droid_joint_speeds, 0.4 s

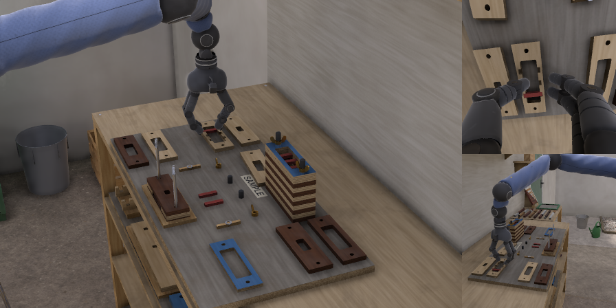R joints 100 -1 -115 75 -68 16 -3, 823 168 71, -1 0 -100, -98 17 1, 34, tips 0 -29 176, 15 28 178, -15 27 178. Torso joints 737. Base. Camera 201 -1721 1025, 30 83 -47, 93 -36 -3

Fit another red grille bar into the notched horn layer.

[0.08, 0.44, 0.00, 0.60, 0.05, -0.20, 0.11, 0.78, 0.000, 0.000, 0.000, 0.000, 0.000, 0.000, 0.000, 0.000, 0.000, 0.000, 0.000, 0.000, 0.000]
